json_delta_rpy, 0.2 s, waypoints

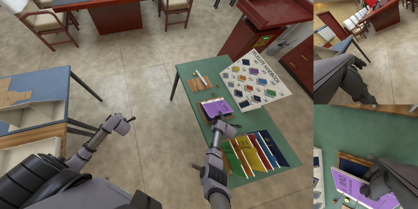R 671 -307 56, 95 24 -21, -17 -17 -97, 6, tips 16 34 124, 21 56 125, 5 54 125, -11 52 122, -29 50 109. L 290 339 75, 6 -2 -100, -31 -95 -1, 96, tips 15 12 123, 26 -105 124, 5 -106 125, -16 -106 122, -40 -102 103. Base. Camera 212 25 878, 35 17 -92, 43 -90 0

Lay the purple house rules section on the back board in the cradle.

{"right": {"position": {"x": -1.3, "y": 0.2, "z": -6.2}, "rotation": {"roll": 2.8, "pitch": 14.2, "yaw": 1.3}, "grip": 0.17, "thumb": {"thumb_x": -1.0, "thumb_y": -3.5, "thumb_z": 0.1}, "index": {"index_x": 1.0, "index_y": 5.8, "index_z": 0.0}, "middle": {"middle_x": 0.0, "middle_y": 8.7, "middle_z": 0.0}, "ring": {"ring_x": -1.1, "ring_y": 12.5, "ring_z": -0.6}, "little": {"little_x": -3.5, "little_y": 15.6, "little_z": 0.1}}, "left": {"position": {"x": -0.2, "y": 0.5, "z": 0.2}}, "base": {"forward": -0.1, "left": 0.2, "turn_left": 0.0}}
